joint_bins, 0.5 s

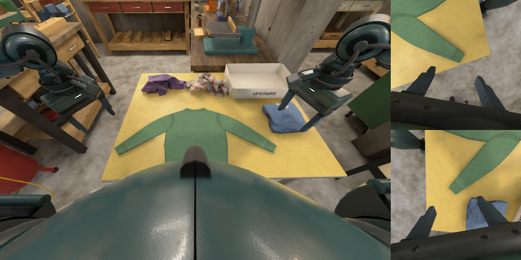R joints 128 68 -124 122 -78 84 -62, 371 -299 1016, 0 0 -100, 93 36 0, 82. L joints 101 73 -96 122 -84 92 -73, 368 302 1004, 0 0 -100, -84 54 0, 79. Torso joints 404. Base. Head 0 54. Camera 102 0 1322, 58 0 -81, 0 -100 0

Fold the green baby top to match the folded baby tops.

98 136 132 127 106 115 189 175 117 142 122 116 116 118 157 173 129 128 128 128 128 128
